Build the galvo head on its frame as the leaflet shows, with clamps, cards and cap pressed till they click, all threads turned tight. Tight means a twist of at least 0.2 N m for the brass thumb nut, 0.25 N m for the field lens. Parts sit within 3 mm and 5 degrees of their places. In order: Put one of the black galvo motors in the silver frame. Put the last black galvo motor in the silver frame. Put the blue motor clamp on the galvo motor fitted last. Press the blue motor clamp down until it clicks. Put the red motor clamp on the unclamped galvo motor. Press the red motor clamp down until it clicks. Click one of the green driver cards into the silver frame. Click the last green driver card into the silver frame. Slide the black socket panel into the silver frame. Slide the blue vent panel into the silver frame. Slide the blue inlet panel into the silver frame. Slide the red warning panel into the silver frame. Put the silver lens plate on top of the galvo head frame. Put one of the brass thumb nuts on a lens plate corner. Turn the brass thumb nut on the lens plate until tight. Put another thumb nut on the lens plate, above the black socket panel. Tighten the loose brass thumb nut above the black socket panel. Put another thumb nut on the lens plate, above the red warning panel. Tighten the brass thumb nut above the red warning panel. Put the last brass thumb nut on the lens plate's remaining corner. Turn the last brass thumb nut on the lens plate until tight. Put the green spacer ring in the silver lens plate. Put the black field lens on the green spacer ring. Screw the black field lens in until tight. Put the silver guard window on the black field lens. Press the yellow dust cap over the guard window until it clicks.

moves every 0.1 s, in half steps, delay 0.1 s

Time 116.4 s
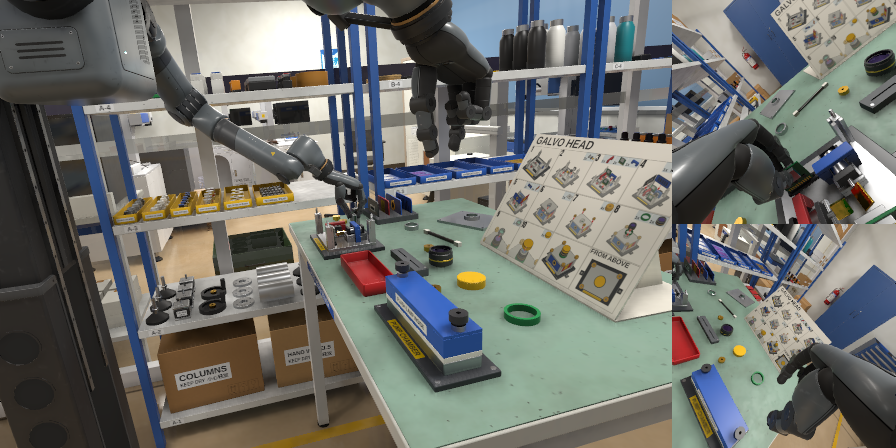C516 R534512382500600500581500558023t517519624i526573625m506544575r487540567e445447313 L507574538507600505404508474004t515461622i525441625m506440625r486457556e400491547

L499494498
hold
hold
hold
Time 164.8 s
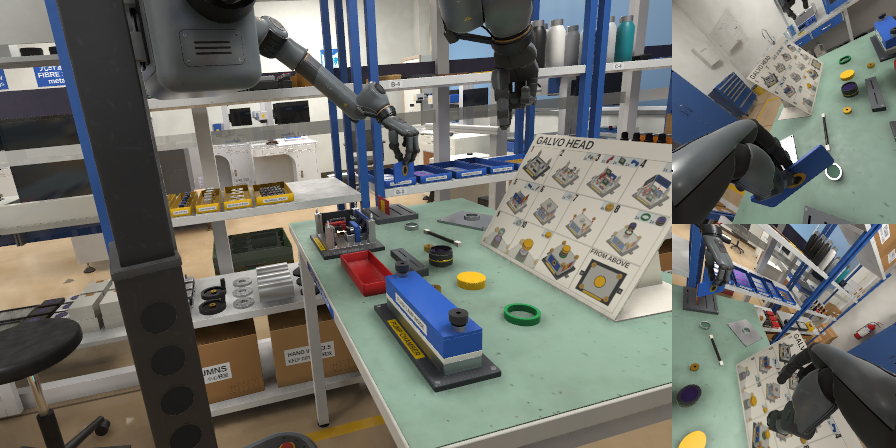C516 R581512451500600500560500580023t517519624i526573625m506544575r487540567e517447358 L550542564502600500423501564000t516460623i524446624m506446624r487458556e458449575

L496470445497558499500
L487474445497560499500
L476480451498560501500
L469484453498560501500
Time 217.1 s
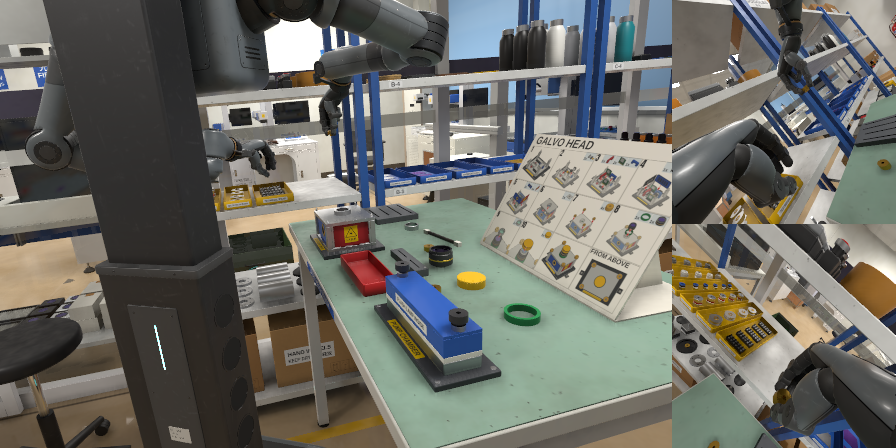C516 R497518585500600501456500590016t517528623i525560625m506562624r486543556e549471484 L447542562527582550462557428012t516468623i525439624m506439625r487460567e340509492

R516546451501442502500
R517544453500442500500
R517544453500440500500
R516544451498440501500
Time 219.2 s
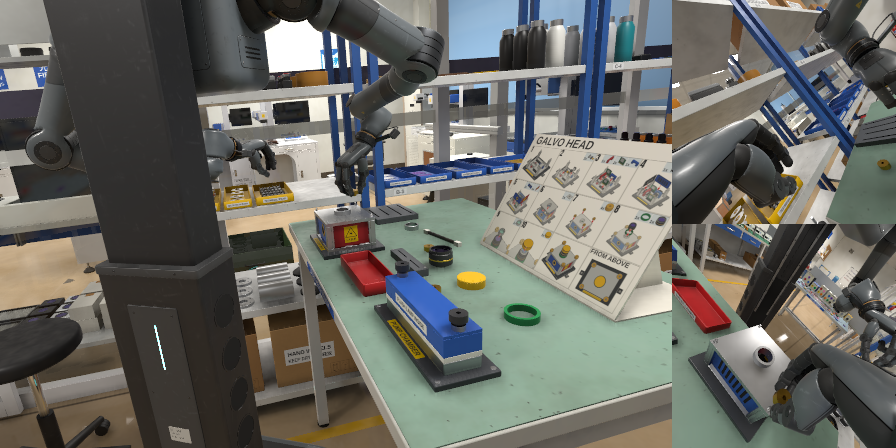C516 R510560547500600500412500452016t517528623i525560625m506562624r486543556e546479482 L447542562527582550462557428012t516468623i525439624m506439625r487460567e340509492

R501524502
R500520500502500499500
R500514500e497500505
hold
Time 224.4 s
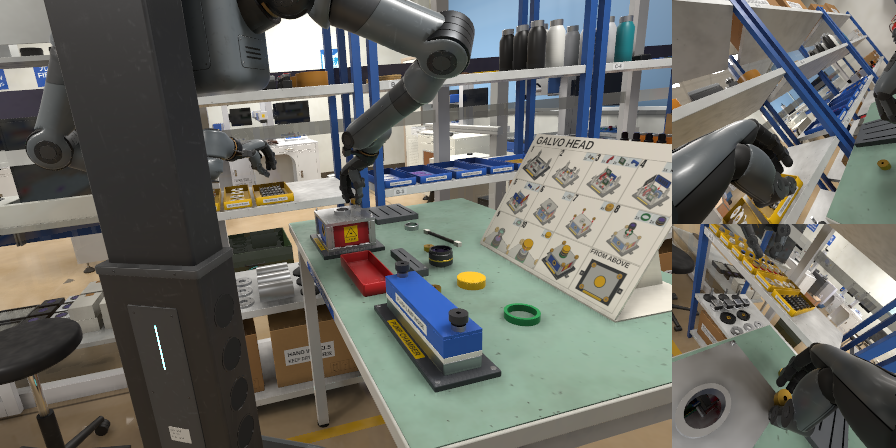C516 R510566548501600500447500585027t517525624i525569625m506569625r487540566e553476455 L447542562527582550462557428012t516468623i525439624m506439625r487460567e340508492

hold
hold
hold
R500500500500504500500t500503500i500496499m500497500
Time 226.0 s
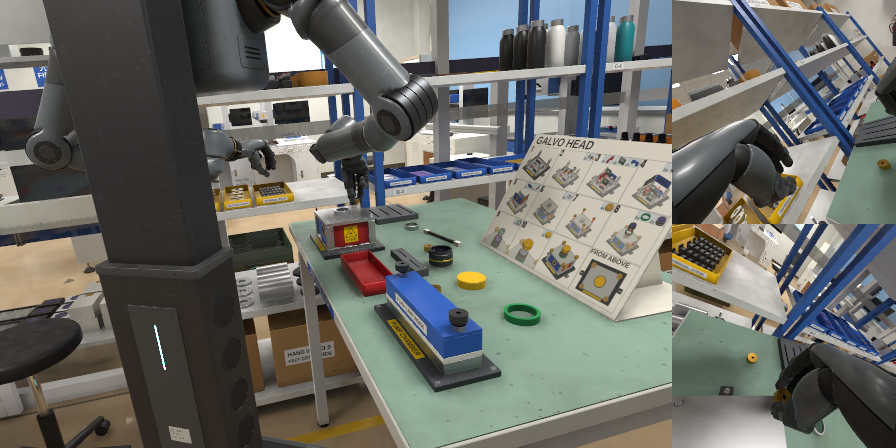C516 R510565548499600500542500591016t517531623i525562624m506564624r487540561e528505440 L446542562527582550462557428012t516468623i525439624m506439625r487460567e340508492

R504500501499610498500t500505499i500499500m500497499r500501498e394556558
R503500501499606498500t500505499m500498499
R503500501499604498500t500508498m500497499r500501499
R502500499499582498500t501510498i500498500m500496499r500501499e434512564
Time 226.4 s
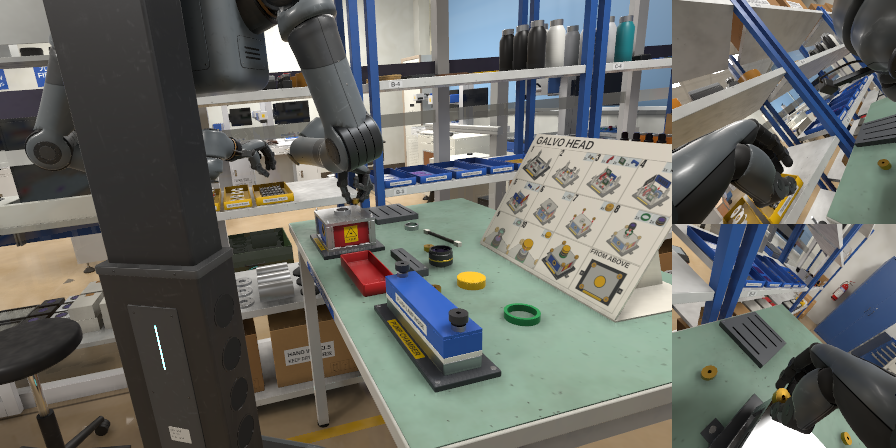C516 R510565549499600501595500532018t517529623i525563624m506564624r487541558e505518451 L446542562527582550462557427012t516468623i525439624m506439625r487460567e340509492

R499500498498554501500i500497500r500501499
R501500497498528501500t501508498i500497499r500501499
Rt501504499i500499499m500497499r500501500
Rt500503499r500500501
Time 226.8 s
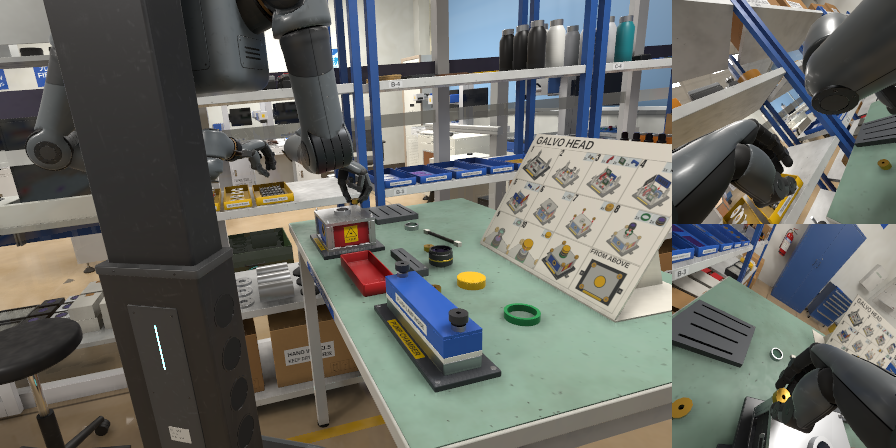C516 R510565549499600501599501489017t517530623i525563625m506565624r487542557e494520461 L447542562527582550462557427012t516468623i525439624m506439625r487460567e340509492

Rm500498499r500499503
Ri500499500r500499502
R500500500500496500500t500502500m500499500r500500499
R500500500500492500500t500499500i500501500m500501500r500501498
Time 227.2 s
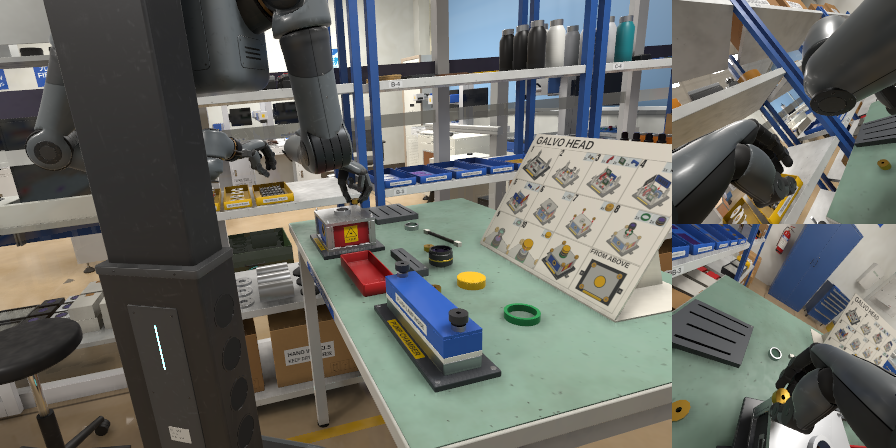C516 R510565549500600500599500487018t517529623i525563624m506564624r487542559e494520462 L447542562527582550462557428012t516468623i525439624m506439625r487460567e340509492

R499500498500478500500
R499500498500460500500t500498500i500502500m500502500
R500500500500432500500t500498500i500503500m500503500
R500500500501406502500t500498500i500502500e586478427
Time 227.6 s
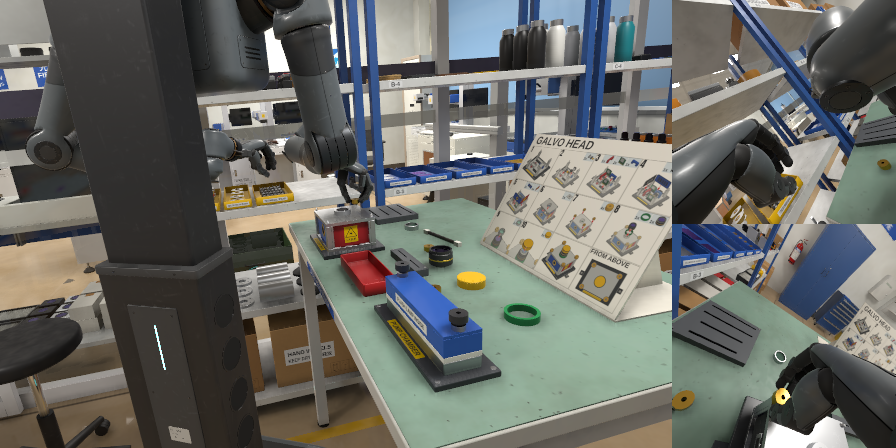C516 R510565549500600500600500503021t518527624i525564624m506565624r486543557e497519458 L447542562527582550462557428012t516468623i525439624m506439625r487460567e340509492

R499500498501390502500
R497500497501386502500r500500501
R497500499501386502500i500501500r500499505e614434448
R497498499501384502500t499500500i500502500r500498506
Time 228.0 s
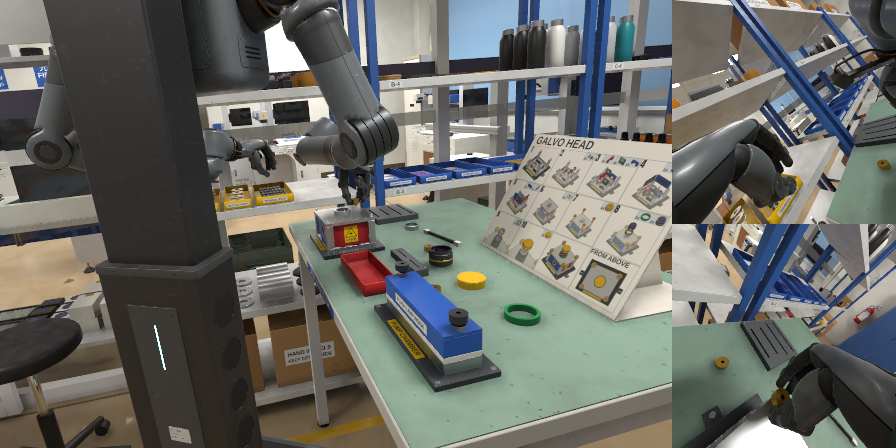C516 R510566548500600499571500570025t518525624i525566624m506568624r486543557e517513444 L447542562527582550461557428012t516468623i525439624m506439625r487460567e340508492

R497498499501384502500m500501500r500498507
R496498499501384504500r500499505e617388527
R498498501501396504500
R503498501501408502500r500500502
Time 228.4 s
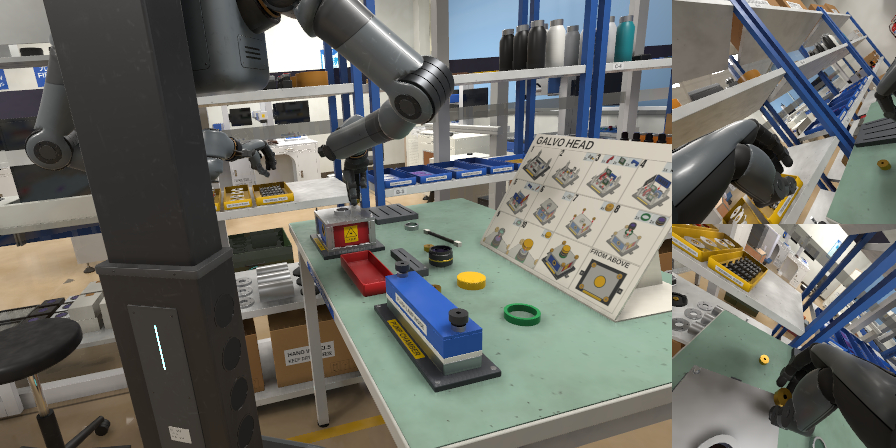C516 R509566548501600499494501600027t517525624i525568624m506569624r487540565e541493443 L447542562527582550462557428012t516468623i525439624m506439625r487460567e340509492

R504498501501420502500
R506496500501438502500
R504496501501458502500
R502496499501480502500
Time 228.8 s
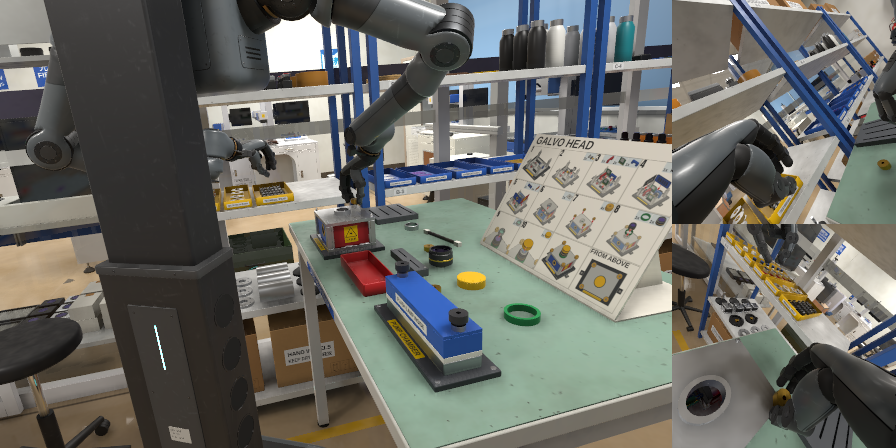C516 R510566548501600500444501583027t517525624i525568624m506569624r487540566e554473458 L447542562527582550462557428012t516468623i525439624m506439625r487460567e340509492

hold
hold
hold
R498500501498502501500t500504500i500497500m500496500
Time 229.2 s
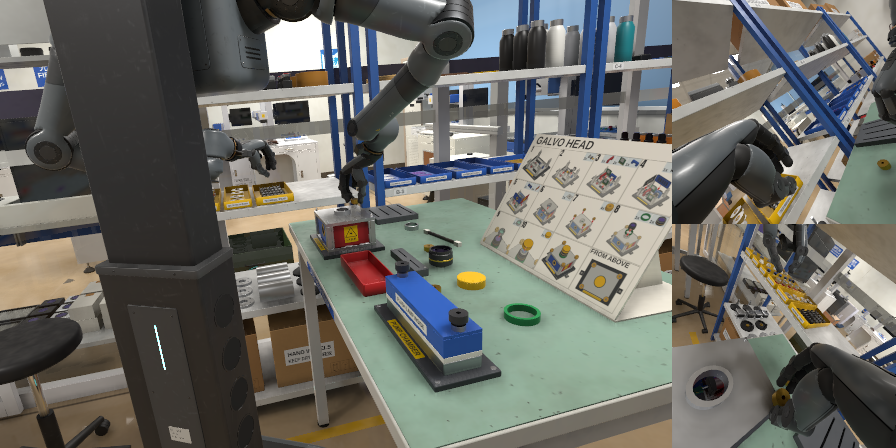C516 R510565548500600501433500574027t517525624i525568624m506569624r487540566e555469461 L447542562527582550462557428012t516468623i525439624m506439625r487460567e340509492

R498502501498504501500m500495500
R498502501500506500500t500504500i500497500m500496500
R500500500500510500500t500505499i500499500m500499499
R500498500500522500500t501514496i500496499m500495498r500500498
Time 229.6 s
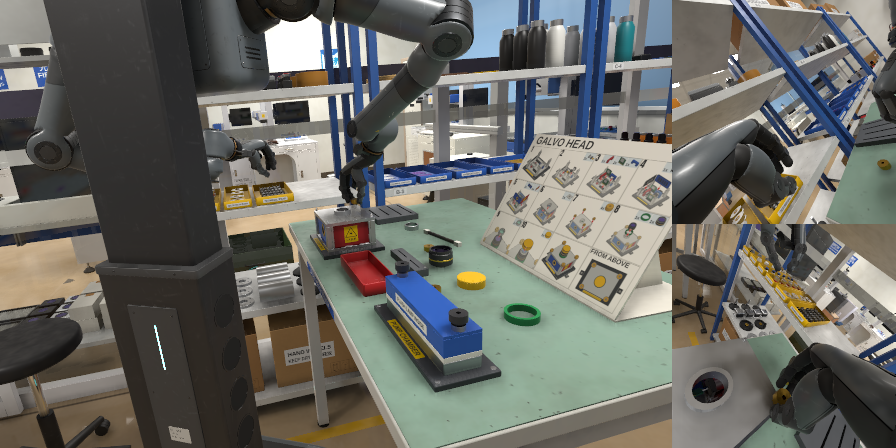C516 R510565548500600500435500576021t517528624i525565624m506565624r487540566e555470460 L447542562527582550462557428012t516468623i525439624m506439625r487460567e340509492

R498500501500536500500i500496499r500500497
R496500501500558500500m500495498
R495498504500578500500t502513496i500496499m500493498r500500497
R497498503502594499500t502515495i500496499m500493497r500500497
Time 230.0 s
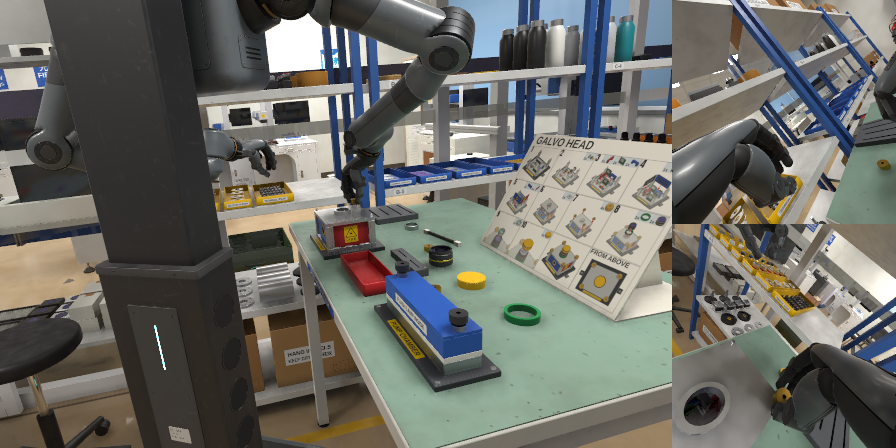C516 R510565548500600499457501590017t516530623i525563624m506565624r487540564e552479452 L447542562527582550461557428012t516468623i525439624m506439625r487460567e340509492

R499498504501604497500t503517495i500495499m500492497
R501498504501610497500t503518494i500494498m500491496r500500497e391608471
R501498504501612497500t503521493i499492498m500489496
R503498503499610498500t502519494r500501497
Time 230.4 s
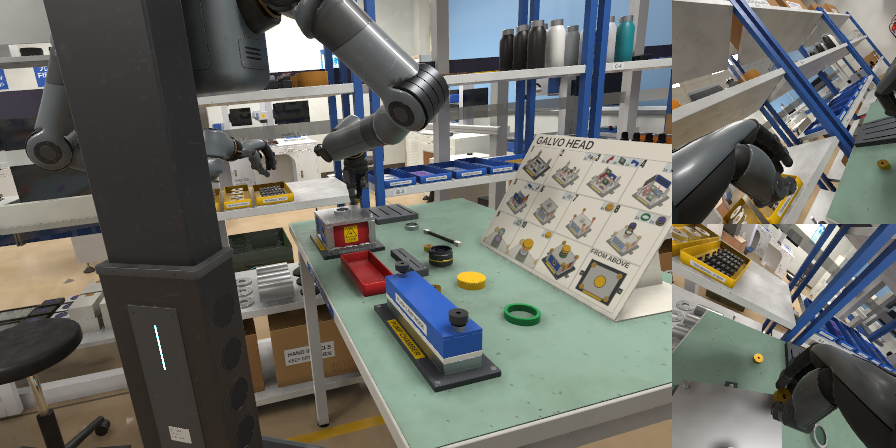C516 R510566548499600499519501598016t517531623i525563624m506565624r487540561e532502440 L447542562527582550461557428012t516468623i525439624m506439625r487460567e340509492

R503498503499612498500t501518494i499493498m500490497e391566548
R503498503499610498500t501516495i500494498m500492497r500501498
R503498501499606498500t501513496i500496499m500494498r500501498
R503498501499590498500t500511497i500498499m500496498
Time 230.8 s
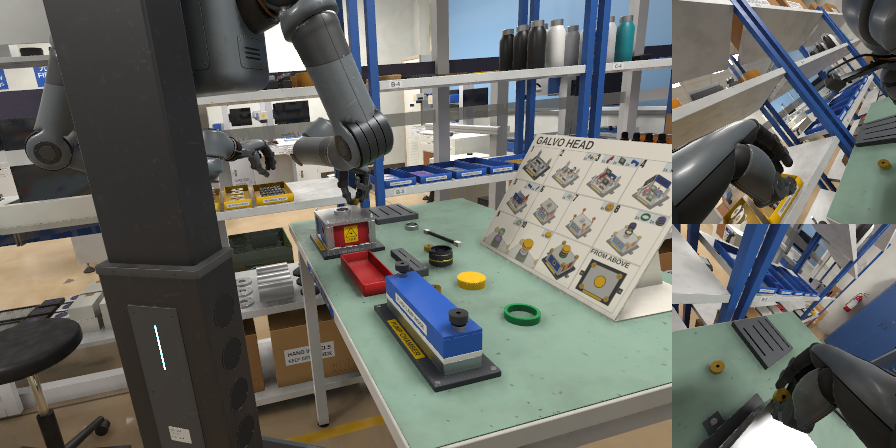C516 R510566549499600501590501544016t517530623i525562624m506564624r487542558e509517448 L446542562527582550462557427012t516468623i525439624m506439625r487460567e340509492

R502498499497564499500t500508498i500499500m500497499r500501499e451508553 L502500499
R501498497498536501500t500507498
Rt501506499i500499500
hold
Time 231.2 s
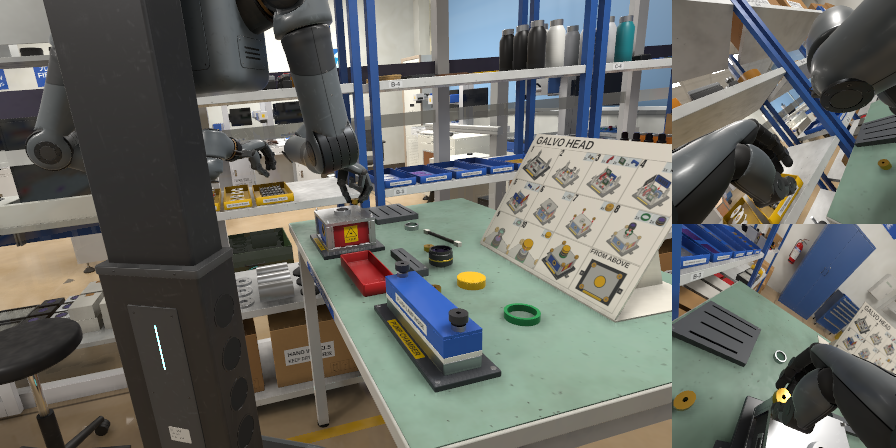C516 R510566549499600500600501495018t517530623i525563624m506565624r486543556e497519459 L447542563527582550462557427012t516468623i525439624m506439625r487460567e340509492

hold
R500500500t500506498m500497499r500500501
R500500500500496500500t500503499i500499500m500499500
R500500500500490500500t499500500i500501500m500501500r500500499
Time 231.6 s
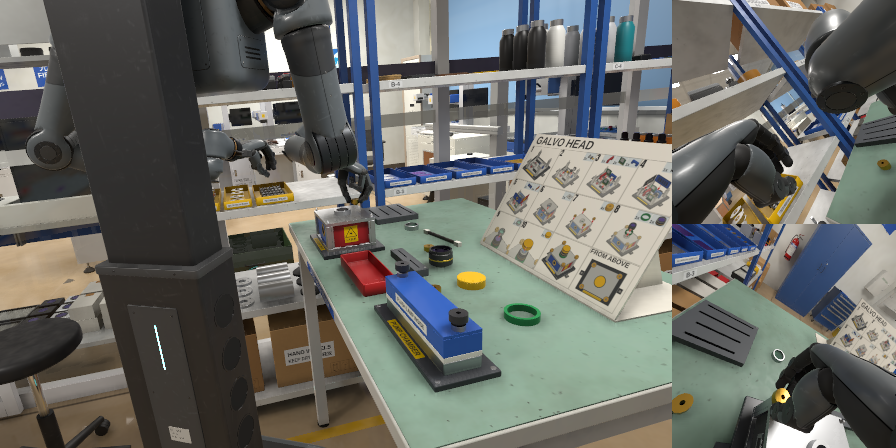C516 R510565549499600500600501494018t517529624i525563624m506564624r486543556e496519460 L447542562527582550462557428012t516468623i525439624m506439625r487460567e340509492

R500500500500476500500t500499500r500500499
R500500500500458500500t500498500i500502500m500502500
R499500498500430500500t500498500i500503500m500503500
R499500498500404500500t500498500e589472429
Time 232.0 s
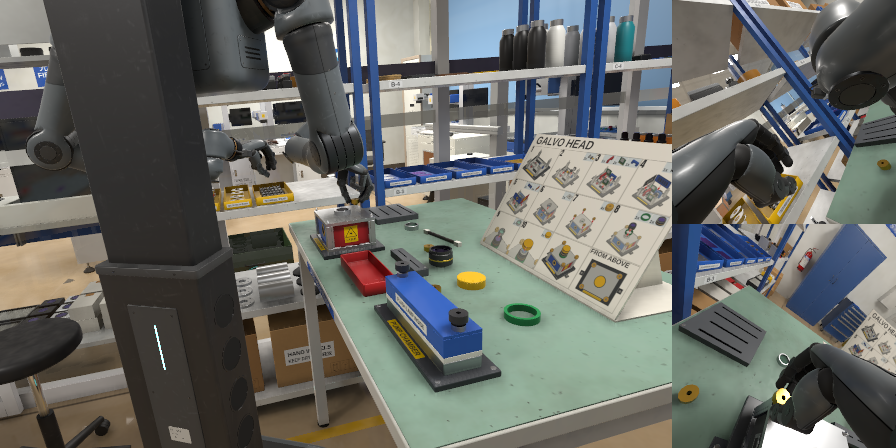C516 R510565549500600500599500511021t517527624i525564624m506565624r486543556e500519456 L447542562527582550462557428012t516468623i525439624m506439625r487460567e340509492

R499500496501390502500t500498500
R499500496501384502500r500500501
R497500499501384502500t500499500i500501500r500499504e615426458 L500500500
R496500499501384502500r500499505
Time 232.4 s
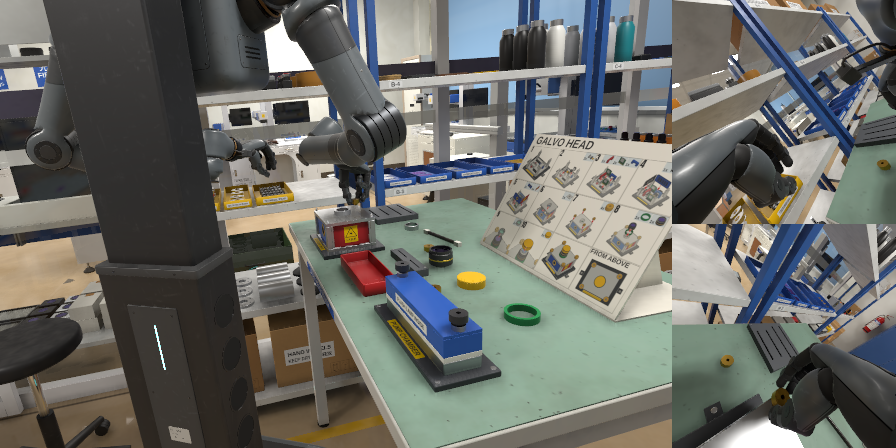C516 R510566548500600499572500569026t517525624i525567624m506568624r486543556e520511442 L447542562527582550462557428012t516468623i525439624m506439625r487460567e340508492

R496498499501384502500i500501500r500499505
R496498499501388504500r500499506e612382543
R499498498501400504500i500501500r500499505
R506498498501416502500r500499504
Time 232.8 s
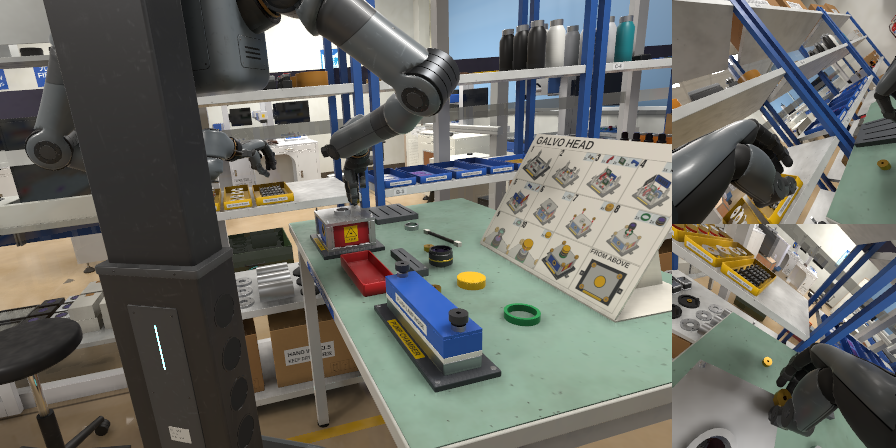C516 R509566548501600500486501599027t517524624i525568624m506568624r487541562e544490444 L447542562527582550462557428012t516468623i525439624m506439625r487460567e340508492

R504498499499428503500
R504498501501440502500
R504498501501454502500r500500501
R502498499500472500500t500501500
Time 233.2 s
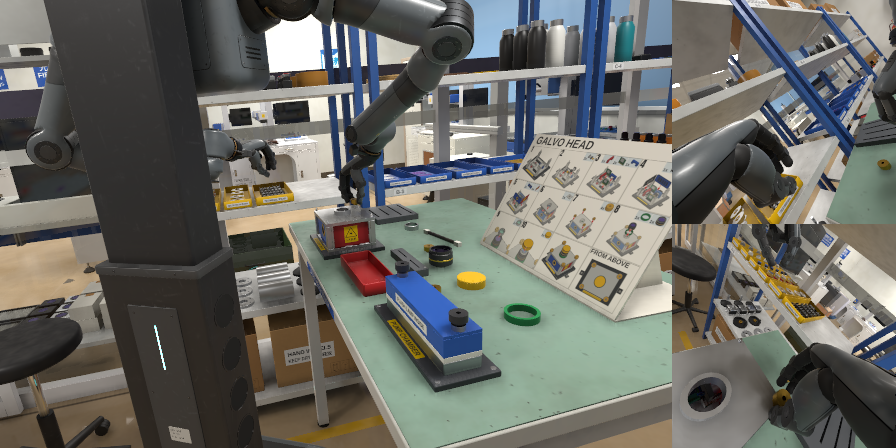C516 R510565548501600500437500577027t517524624i525569624m506568624r487540566e555470461 L447542562527582550462557428012t516468623i525439624m506439625r487460567e340509492

hold
R499500498498498501500
hold
hold
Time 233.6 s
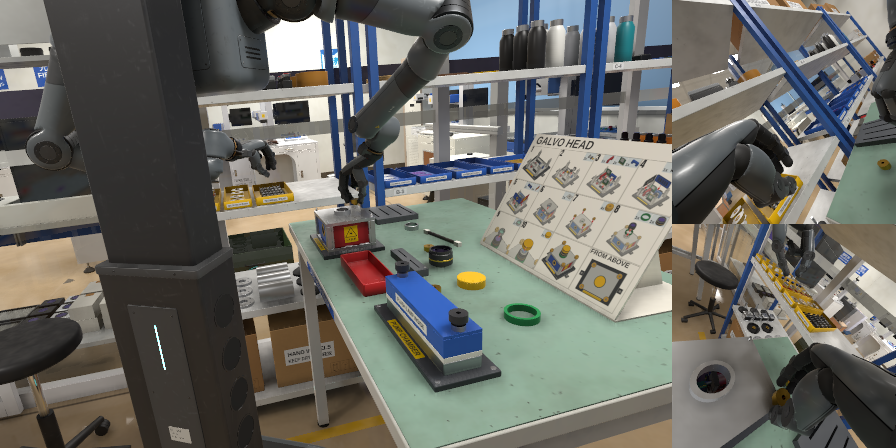C516 R510565548501600500428500569026t517525624i525569624m506568624r487540567e556466465 L447542562527582550462557428012t516468623i525439624m506439625r487460567e340509492

R498500501500504500500t500503500i500498500m500498500
R498500501500506500500t500504500i500496500m500496500
R499500498500506500500
R500498500500510500500t500504499i500499500m500499500
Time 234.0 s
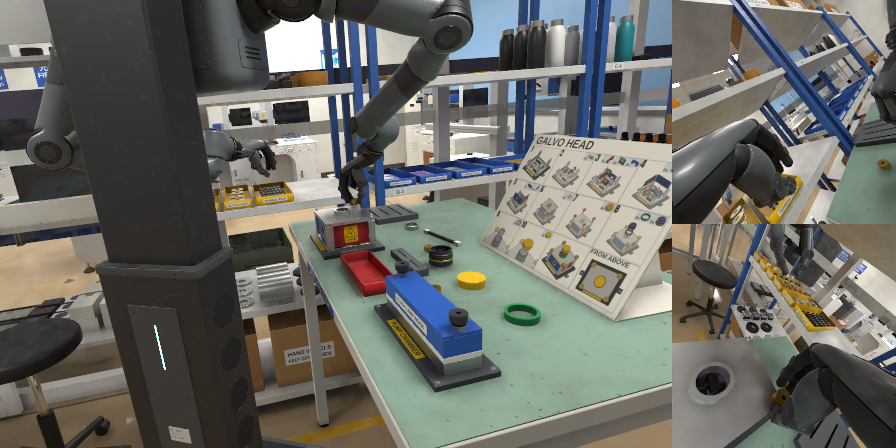C516 R510565548501600500429500570023t517527624i525567624m506566624r487540567e556466465 L447542562527582550462557428012t516468623i525439624m506439625r487460567e340509492

R500498500500522500500t501514496i500496499m500496498r500500497
R498500501500536500500t502520493i499493498m500492496
R496500501500552500500t502519493r500500497
R494498502502568499500t502520493i500494498m500491496r500500497
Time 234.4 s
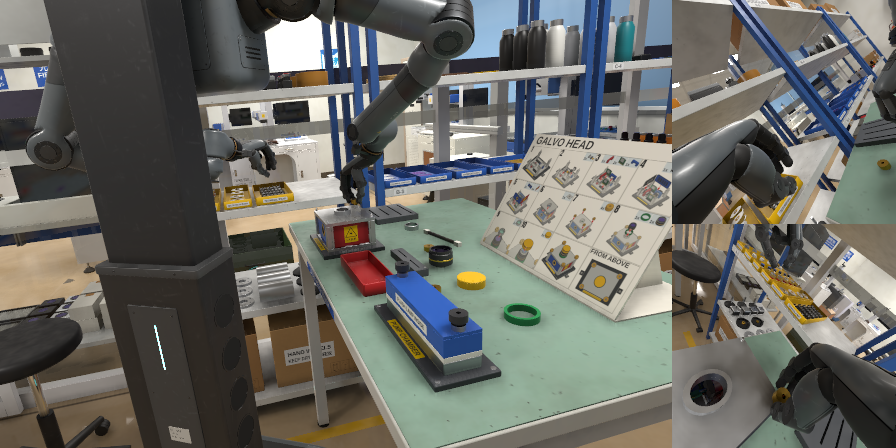C516 R510565548500600499441501581017t517530623i525563624m506565624r487540565e555470459 L447542562527582550461557428012t516468623i525439624m506439625r487460567e340509492

R495498504502580499500r500500497
R497498505502592499500t503522493i499492498m500489496r500500497
R499498504502606499500r500500497
R501498504501612497500t503520493i499493498
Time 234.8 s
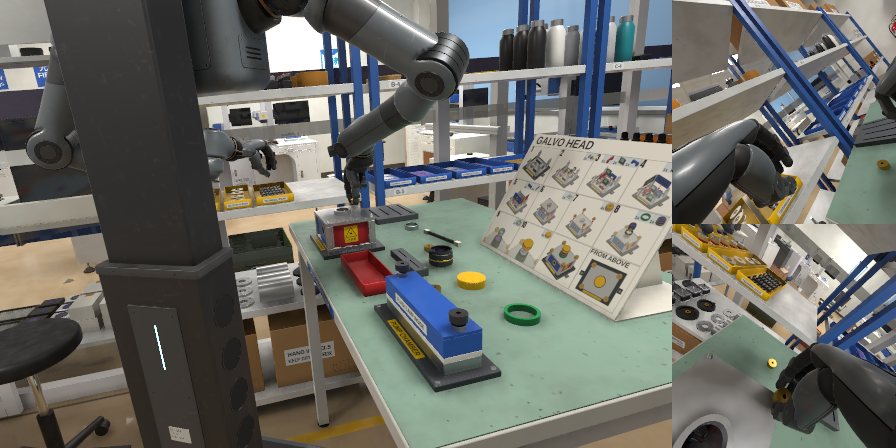C516 R510566548500600499494501600016t516531623i525563623m506565624r487540561e544490444 L447542562527582550461557428012t516468623i525439624m506439625r487460567e340509492

R501498504499614498500t503518494i500494498m500491497r500501497e387596506
R503498503499610498500t502513496i500496499m500493498
R503498503499610498500t501510497i500498499m500495498
R503498503499608498500t501508498i500499500m500496499r500501499e399550565
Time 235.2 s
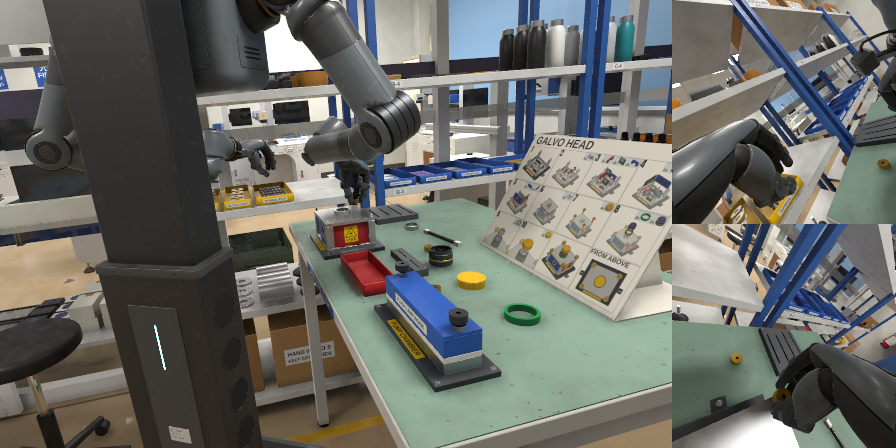C516 R510566548499600500569501573016t517531623i525563624m506565624r487541558e520511443 L446542562527582550462557428012t516468623i525439624m506439625r487460567e340509492

R503498501499602498500t501507498m500497499
R503498501497574499500t501508498m500496499r500501499
R502500499497548499500r500501499
R502500499499522498500i500499499
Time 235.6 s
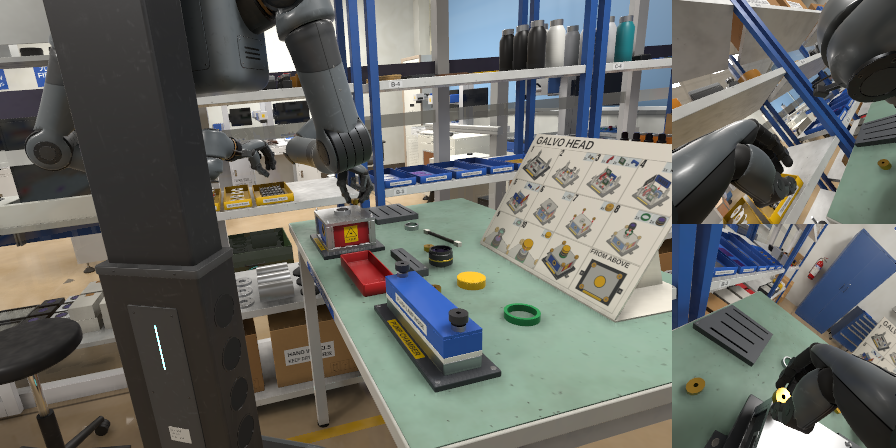C516 R510566549499600501599501512018t517530623i525563624m506565624r487542557e502519456 L446542562527582550462557427012t516468623i525439624m506439625r487460567e340509492

hold
hold
R500498500498500501500t501510498
Rt501513497i500497500m500495498
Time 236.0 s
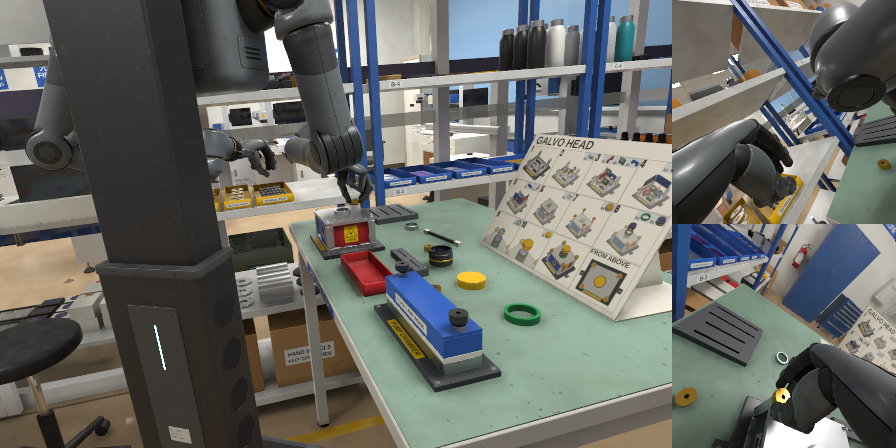C516 R510566549500600501600500502018t517529623i525563624m506564624r486543556e499519458 L447542562527582550462557428012t516468623i525439624m506439625r487460567e340509492

Rt501514496i500496499m500494497
R502500499500498500500t501509497i500498499m500496498
R502500499500496500500t500502500i500500499m500499500
R502498499500488500500t500499500i500501500m500501500
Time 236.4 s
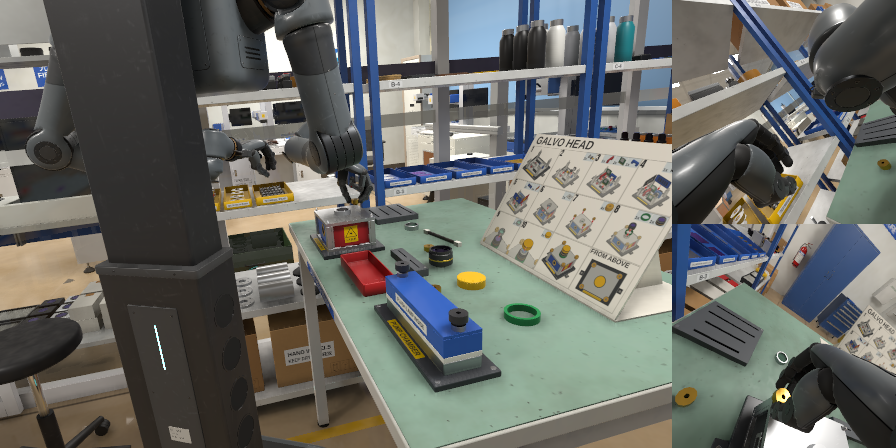C516 R510566549500600500600500502017t517530623i525563624m506564624r486543556e499519458 L447542562527582550462557428012t516468623i525439624m506439625r487460567e340509492

R500498500500474500500t500499500i500502500m500502500
R499500498500454500500t500498500i500503501m500503500e546490465
R499500498501424502500
R499500498501400502500i500500501
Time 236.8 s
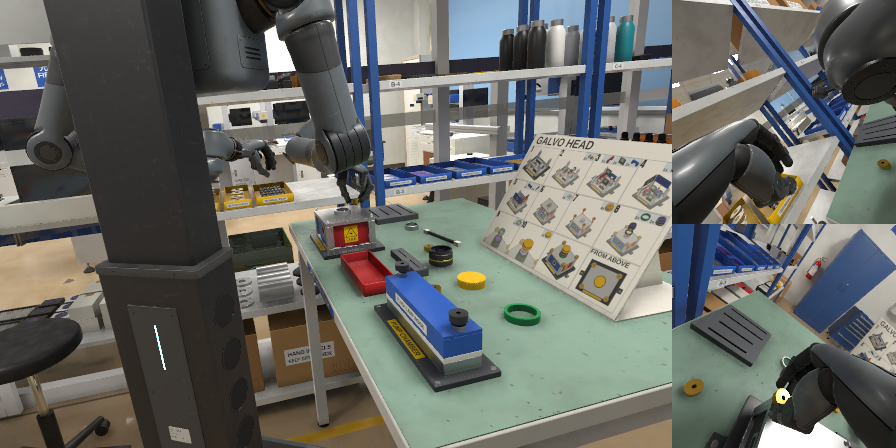C516 R510565549500600500598500521022t517527624i525565624m506566624r486543556e504518454 L447542562527582550462557428012t516468623i525439624m506439625r487460567e340509492

R499502496500388500500i500499499m500501500e606446438
R497502497500384500500t500500499i500499499
R497500499501384502500t500499500r500500501
R497498499501384502500t500499500i500501501r500499503e615400498
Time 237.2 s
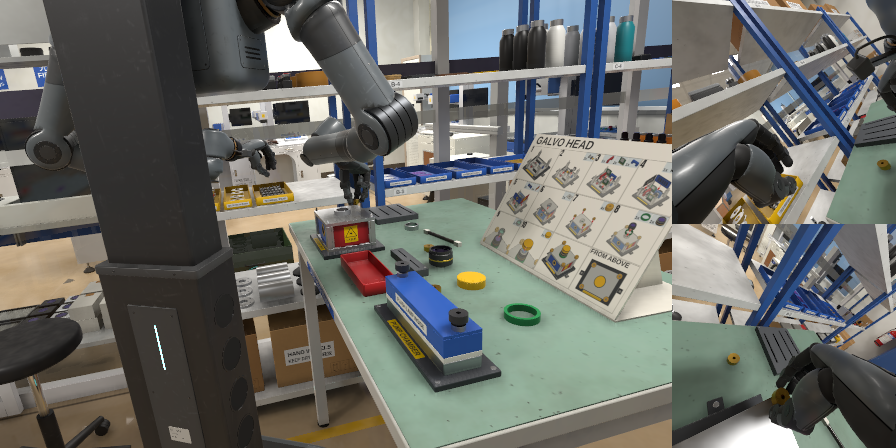C516 R510566548501600500563500577024t517526624i525565624m506568624r486543556e525508442 L447542562527582550462557428012t516468623i525439624m506439625r487460567e340509492

R496498499501384502500
R497500499499390503500i500501501r500498504
R502498499499410504500i500502500r500499505
R506498498501430504500i500502500r500499505
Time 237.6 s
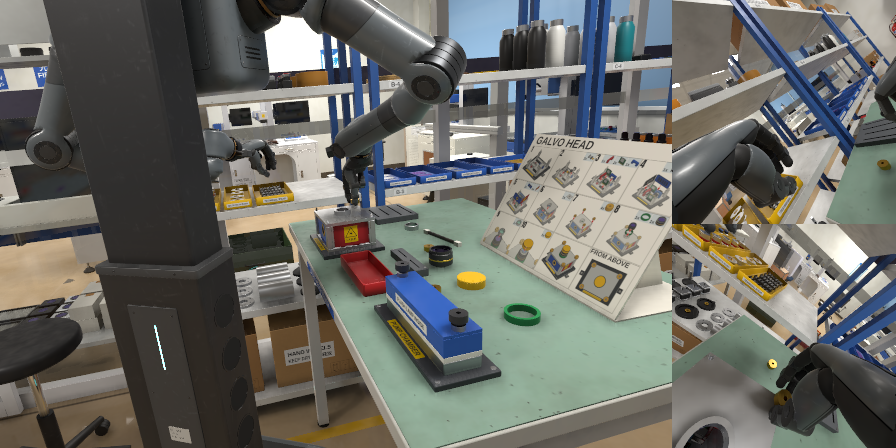C516 R509566548501600500474501597025t517525624i525566624m506568624r487542559e547486447 L447542562527582550462557428012t516468623i525439624m506439625r487460567e340509492

R504498499501436502500r500499505
R504498499500444500500
R504498501498450501500
R500498500498468501500r500500501
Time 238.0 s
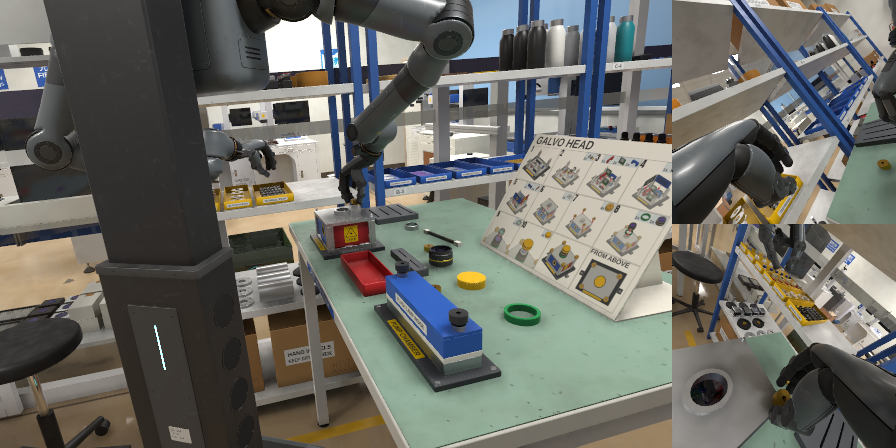C516 R510565548501600501433500574026t517525624i525568624m506568624r487540565e555467463 L447542562527582550462557428012t516468623i525439624m506439625r487460567e340509492

R498496501501486502500
hold
hold
R498500501498502501500t500502500m500499500
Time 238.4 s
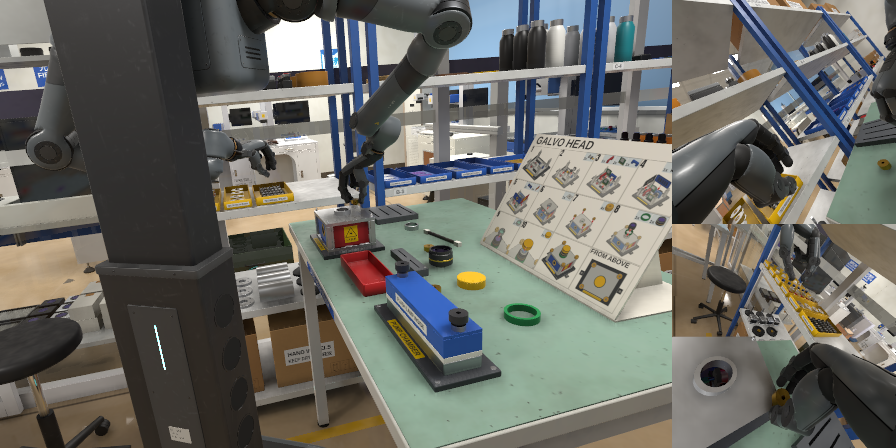C516 R510565548500600501423500564026t517525624i525568624m506568624r487540566e556463468 L447542562527582550462557427012t516468623i525439624m506439625r487460567e340509492

R498500501498506501500t500501500m500499500
R498500501500508500500t501514497i500494499m500494498r500500499
R499500498500510500500t500502500i500499500m500498500r500500501
R500500500500520500500t500507498i500498499m500497499r500501500
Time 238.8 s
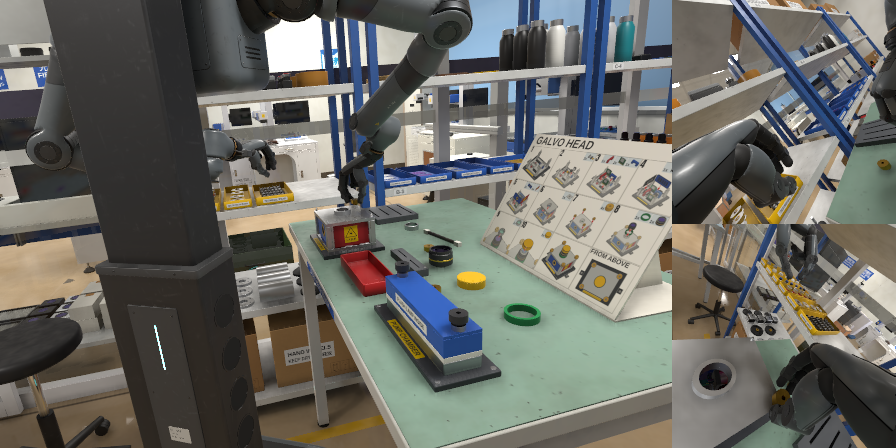C516 R510565548500600500425500566025t517526624i525568624m506567624r487540566e556464467 L447542562527582550462557428012t516468623i525439624m506439625r487460567e340509492

R498500501500536500500t502522492i499492497m500491496r500501498
R496500501500550500500t504534485i499485495m500484493r500500497
R494498502500560500500t505534484i499485495m500484492r500500497
R495498504502566499500m500484493r500500497
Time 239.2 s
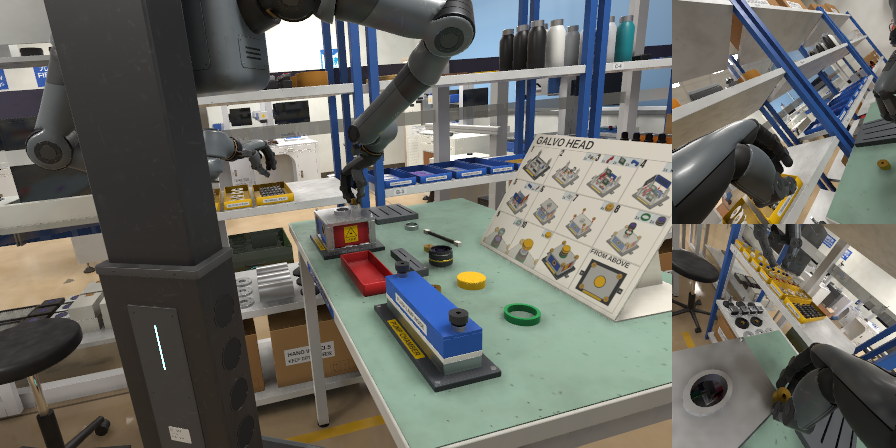C516 R511566548500600499439501579016t516531622i525564623m506565623r487541565e555470460 L447542562527582550461557428012t516468623i525439624m506439625r487460567e340509492

R495498504502582499500t506532486i499487496r500500497
R497498505502598499500t505529488i499489497m500485494r500500497
R499498504502610499500t505525491i499491498m500488496r500500497
R499498504501612497500t504520493i499494498m500490497e394606483
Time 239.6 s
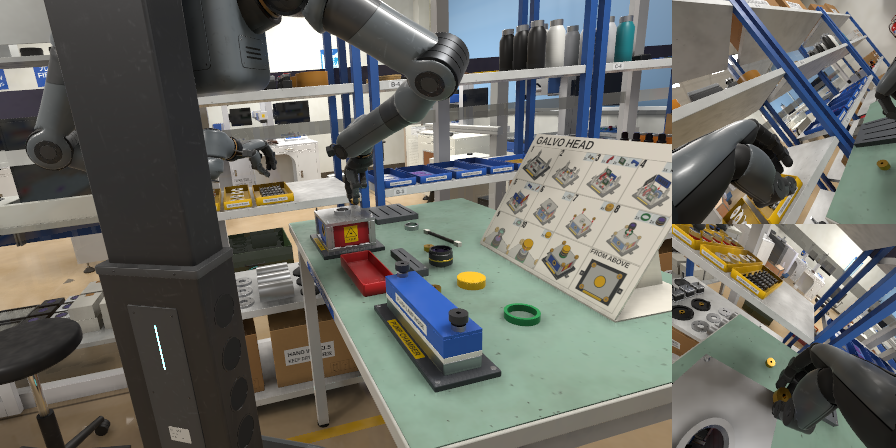C516 R510566548499600499489501599015t516532622i525563623m506564623r487541561e544490444 L447542562527582550461557428012t516468623i525439624m506439625r487460567e340509492

R502498506499614498500t504515496i500496499m500493498r500501497
R502500506499612498500t503509497i500498499m500495498
R503500503499608498500t502507499i500499500m500497499r500501498e397564553
R503498503499606498500t501505499i500501500m500498499r500501499
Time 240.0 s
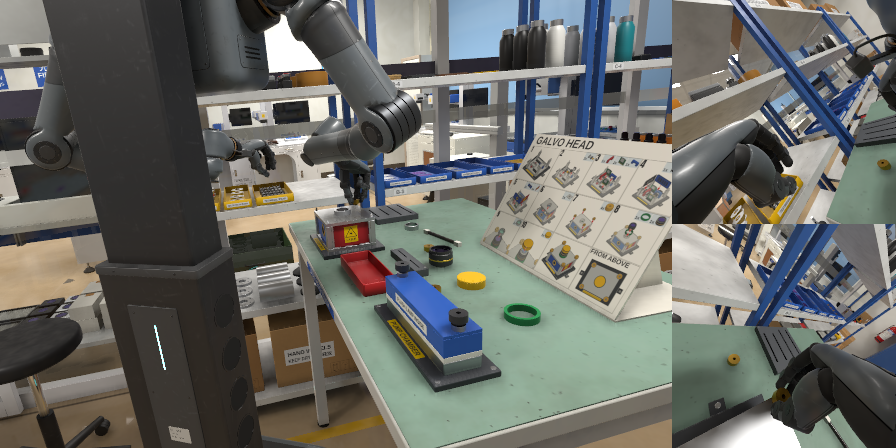C516 R510566548499600500572500569017t517530623i525563624m506564624r487542558e521511445 L447542562527582550462557428012t516468623i525439624m506439625r487460567e340509492

R503500501497586499500t501509498i500499500m500496499
R501500502497560499500t501512496i500498499m500496498
R500500500499532498500i500497499m500495498
Rt502512496
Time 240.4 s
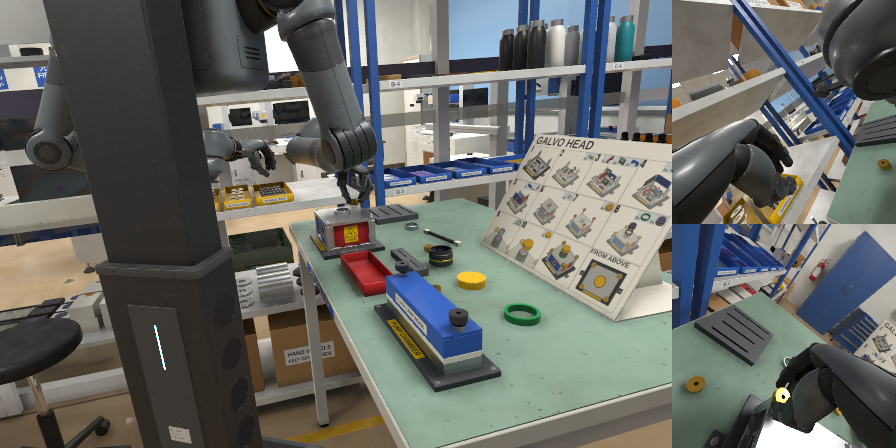C516 R510566549499600501598500518018t517530623i525564624m506564624r486542557e504518455 L446542562527582550462557427012t516468623i525439624m506439625r487460567e340509492

R502498499498502501500t503516495i500495499m500492497
Rt503518495i499494499
Rt503521493i499492498m500490496
Rt502518494i499493498m500492497
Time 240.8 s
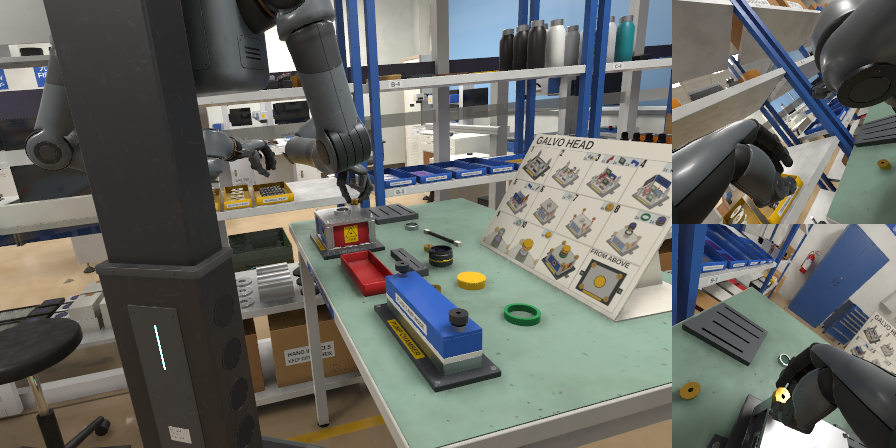C516 R510566549500600501600500509017t517530623i525564624m506564624r486543557e502518457 L447542562527582550462557428012t516468623i525439624m506439625r487460567e340509492

Rt501507498i500497499m500497499
R503500501t500499500i500501500m500501500
Rt500499500i500502500
Rt500499500i500503500m500502500
Rt500499500m500502500
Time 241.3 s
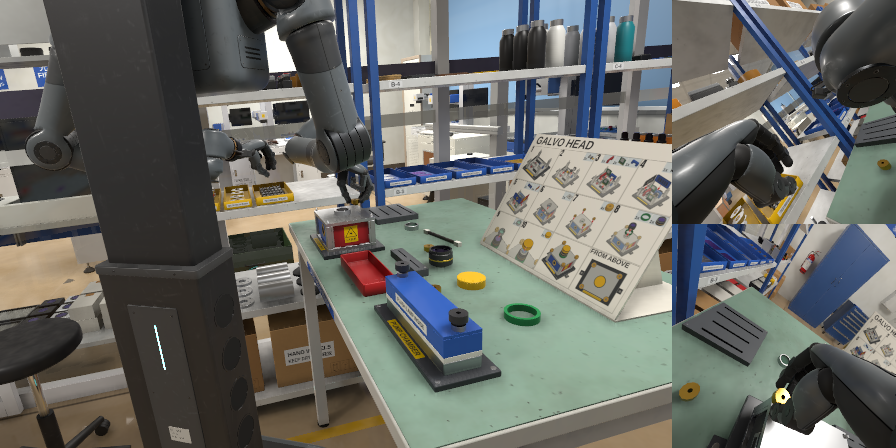C516 R510566549500600500600500509020t517528623i525564624m506565624r486543557e503518457 L447542562527582550462557428012t516468623i525439624m506439625r487460567e340509492

Ri500501500
hold
hold
Rt501501499
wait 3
Re509498501
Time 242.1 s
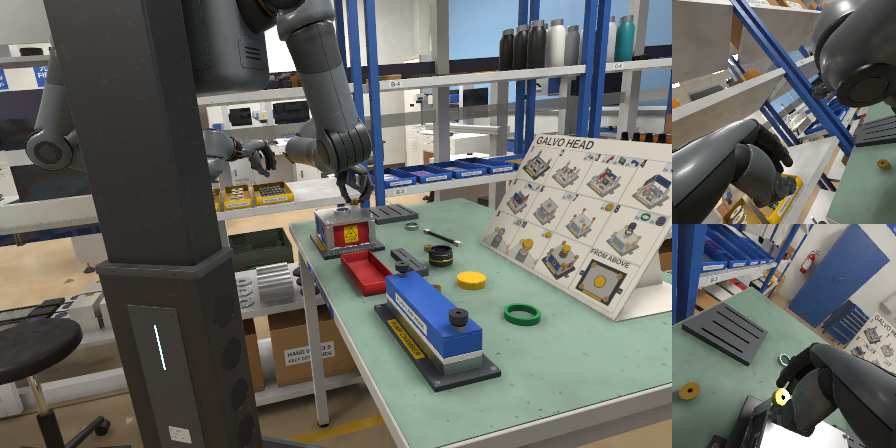C516 R510566549500600500600500509023t518527623i525566624m506567624r486543557e503518457 L447542562527582550462557428012t516468623i525439624m506439625r487460567e340509492

Re533490506
Re559480513
R500500500t500499500m500501500r500499502e571474520
Rt499499501r500499503e570468524
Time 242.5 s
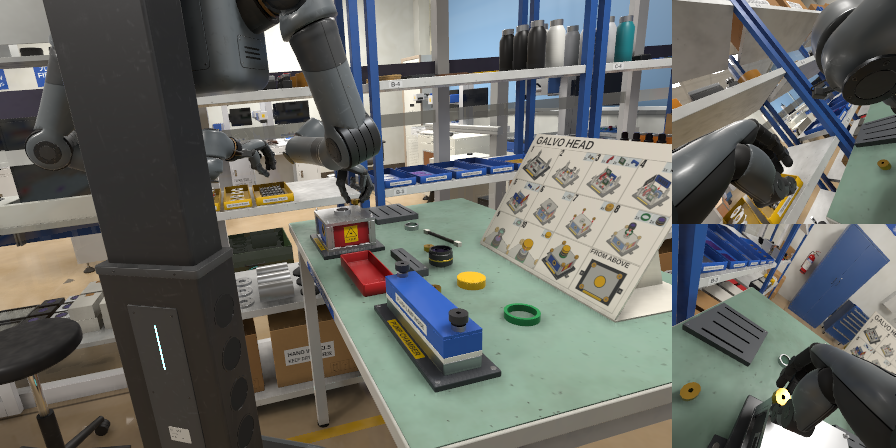C516 R510566549500600500600500509022t518527622i525566624m506567624r486543557e509516459 L447542562527582550462557428012t516468623i525439624m506439625r487460567e340508492

Ri500501500r500499503e567464527
Rt499499501r500499505e563460529
Rt500499500i500502500r500499505e542472521
Rt500499500i500502501m500501501r500499505
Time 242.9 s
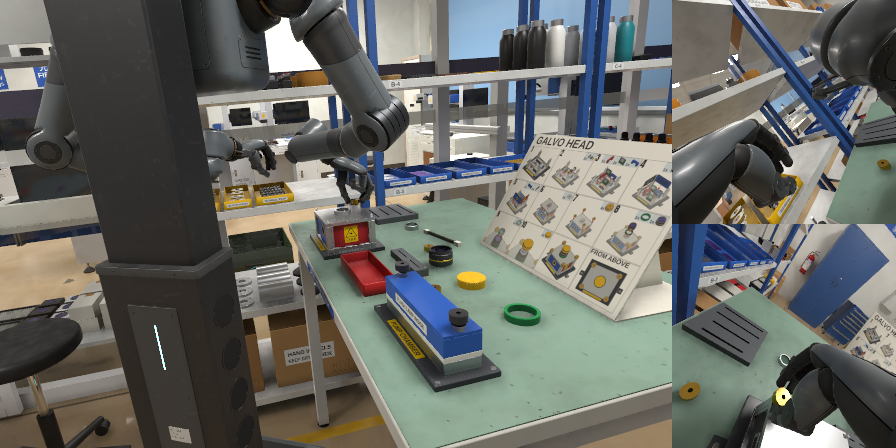C516 R510566549500600501600500509024t517526623i525567624m506568624r487541560e523509464 L447542562527582550462557428012t516468623i525439624m506439625r487460567e340508492

Rr500500504
hold
hold
R500500500500496500500
